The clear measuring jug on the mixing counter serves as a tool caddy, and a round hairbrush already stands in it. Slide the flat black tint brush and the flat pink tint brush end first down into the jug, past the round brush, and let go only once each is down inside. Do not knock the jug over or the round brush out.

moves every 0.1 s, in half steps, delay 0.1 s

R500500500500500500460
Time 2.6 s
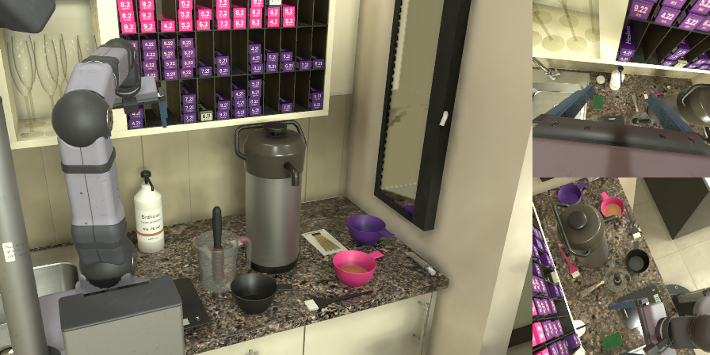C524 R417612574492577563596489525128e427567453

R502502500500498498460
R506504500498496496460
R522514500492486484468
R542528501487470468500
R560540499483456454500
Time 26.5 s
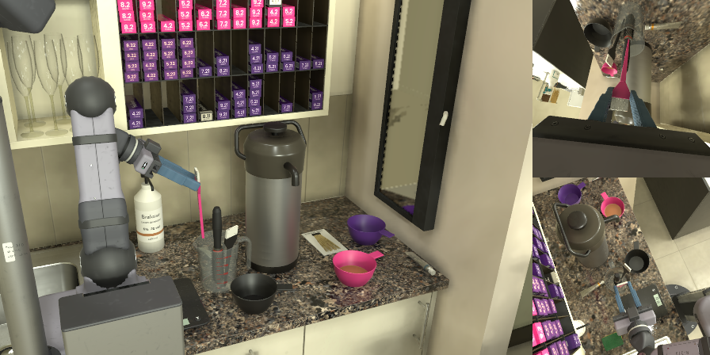C524 R454648570578556527467500595041e419570488

hold
hold
R500502502500502500500
R500504504500506500500
R500512514498514500500
R498522524498522500500
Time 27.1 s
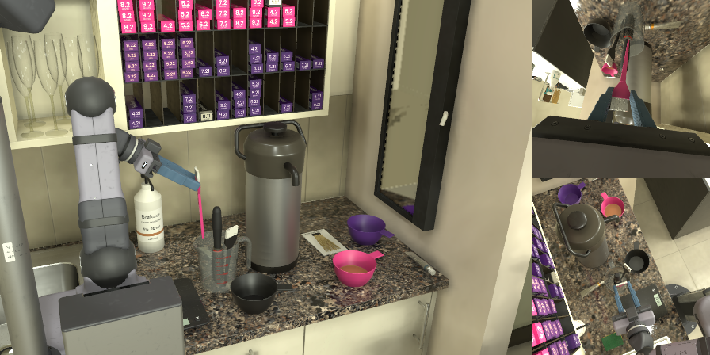C524 R454648570579557525469500595041e418570489

R498538526498524498500
R498554522498520498500
R498568512498510498500
R498578504500502498500
R496584500502500498500
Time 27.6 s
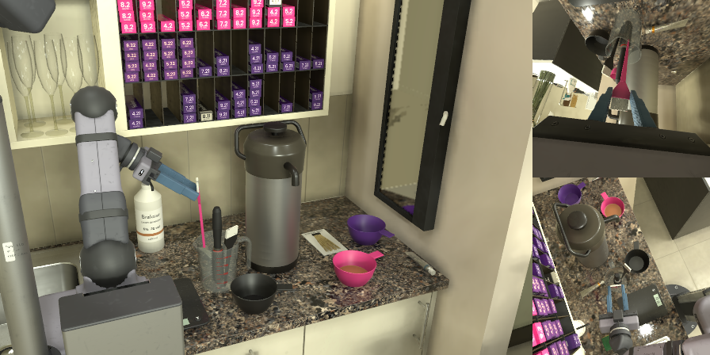C524 R453660576582556509487503599041e414580507

R496584500500500498500
R498576500500500498500
R498564500500500498500
R498548500
R500534500
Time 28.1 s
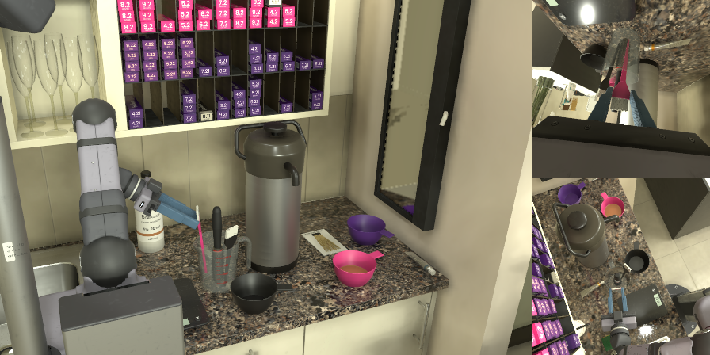C524 R453681576584554509487503599041e410589517

R500518500
R500508500500500500500
hold
hold
hold
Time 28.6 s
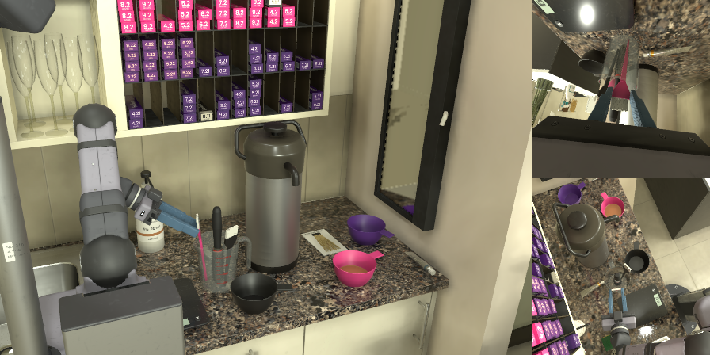C524 R452686576584553510487502599041e409592520

R500500498500500500539
hold
R500500500
hold
R498498500
R494496498
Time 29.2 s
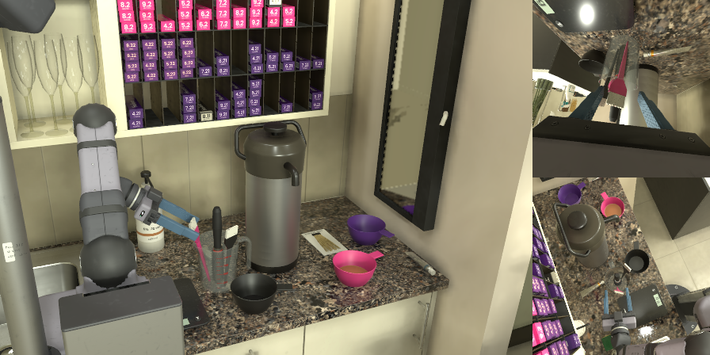C524 R452686576584553510487502599080e409592519

R480484494
R462468487
R448454483
R440448481
R440448481
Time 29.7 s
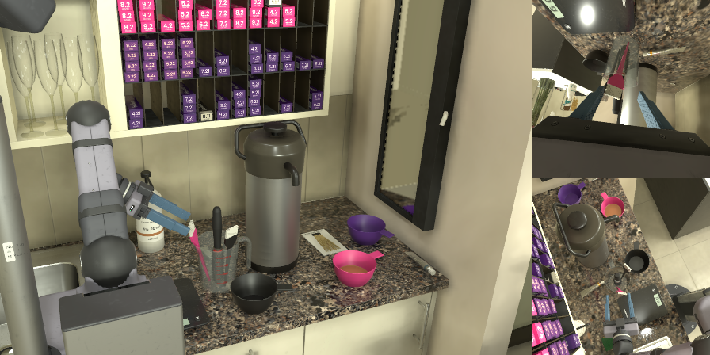C524 R445679573584553510487502599080e406588515

R444450483
R456462487
R474478492
R490492496
hold
